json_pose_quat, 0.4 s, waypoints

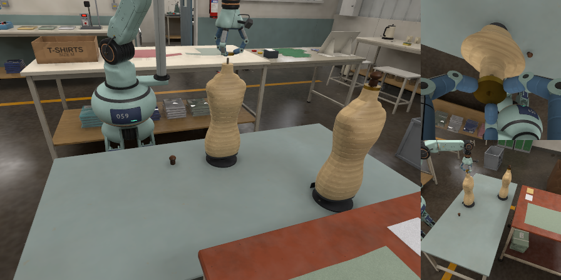R 417 383 455, -7 4 -100, -16 -99 -3, 35, tips 0 -26 133, 22 13 132, -21 13 132. Base. Camera 1302 21 635, -82 29 -49, 31 95 3
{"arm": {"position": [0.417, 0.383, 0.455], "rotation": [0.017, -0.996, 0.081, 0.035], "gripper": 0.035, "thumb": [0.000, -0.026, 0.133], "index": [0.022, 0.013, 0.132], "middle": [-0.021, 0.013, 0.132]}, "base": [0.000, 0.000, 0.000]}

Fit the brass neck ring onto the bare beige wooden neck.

{"arm": {"position": [0.417, 0.383, 0.452], "rotation": [0.007, -0.995, 0.082, 0.055], "gripper": 0.021, "thumb": [0.000, -0.020, 0.129], "index": [0.014, 0.008, 0.128], "middle": [-0.013, 0.006, 0.127]}}
